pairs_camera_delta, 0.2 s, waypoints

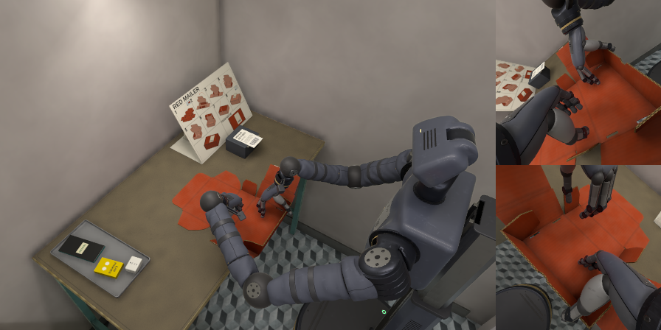R 109 189 1417, 30 84 45, -91 10 40, 96, tips 14 -10 122, 21 102 125, 4 106 125, -12 104 122, -28 104 102. L -54 191 1352, -2 69 73, -50 62 -60, 36, tips 15 -21 125, 21 -72 125, 4 -72 125, -12 -73 122, -27 -75 109. Base. Camera 2019, 2 -69 -73

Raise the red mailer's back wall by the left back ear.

R: position x=+0 y=+6 z=+9 rotation rx=-1.0 ry=+1.1 rz=-1.4 thumb thumb_x=-1 thumb_y=+3 thumb_z=+1 index index_x=+0 index_y=+3 index_z=-1 middle middle_x=-1 middle_y=+5 middle_z=-1 ring ring_x=-2 ring_y=+11 ring_z=-3 little little_x=+0 little_y=+0 little_z=+0 | L: position x=-44 y=-9 z=-10 rotation rx=+0.0 ry=+1.0 rz=+1.1 grip=-1 thumb thumb_x=+0 thumb_y=+0 thumb_z=+0 index index_x=+0 index_y=+0 index_z=+0 middle middle_x=+0 middle_y=+1 middle_z=+0 ring ring_x=+0 ring_y=+0 ring_z=+0 little little_x=+0 little_y=+0 little_z=+0 | base forward=+0 left=+0 turn_left=+0.0
